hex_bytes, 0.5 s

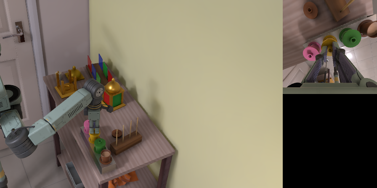R -129 1165 1112, 0 100 0, 9 0 -100, 14. Base. Camera 1288, 5 64 76, 100 -8 0

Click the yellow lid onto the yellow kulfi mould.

7FB7FA906800800800FF9800800800
